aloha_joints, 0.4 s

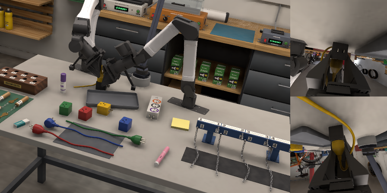R joints 22 -21 139 54 39 -85, 202 -130 73, -21 75 -62, -95 -32 -6, 33. L joints 72 7 135 -16 92 1, 193 -100 33, 28 -76 -59, 94 34 1, 39. Camera 1614 781 819, -81 -37 -45, -47 87 13
[1.265, 0.116, 2.360, -0.278, 1.613, 0.020, 0.52, 0.382, -0.362, 2.434, 0.936, 0.680, -1.481, 0.44]

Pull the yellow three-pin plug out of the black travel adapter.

[1.259, 0.112, 2.360, -0.257, 1.623, 0.027, 0.39, 0.360, -0.441, 2.355, 0.944, 0.567, -1.474, 0.00]
